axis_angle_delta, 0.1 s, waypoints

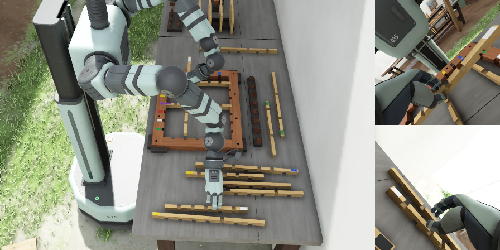R 475 -503 52, 0 -28 -96, 1 -96 28, 17, tips 12 24 105, 20 54 106, 5 54 105, -9 34 55. L 365 -14 95, -2 13 -99, 100 2 -2, 7, tips 12 -30 104, 20 -50 105, 6 -50 105, -9 -36 47. Base. Camera 397 -1126 1160, -2 65 -76, 100 4 1

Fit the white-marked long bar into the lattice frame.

right position: 0.0 0.1 0.0; rotation: -0.34 -0.34 0.88 0.3; gripper: 1.6; thumb: 0.0 0.0 0.0; index: 0.0 0.0 0.0; middle: 0.0 0.0 0.0; ring: 0.0 0.0 -0.1
left position: -0.2 -0.2 0.0; rotation: -0.10 0.25 -0.96 0.5; gripper: 0.0; thumb: 0.1 -1.8 -0.7; index: -0.2 0.8 -0.3; middle: -0.1 1.0 -0.5; ring: 0.0 0.1 0.0
base: 0.0 0.0 0.0
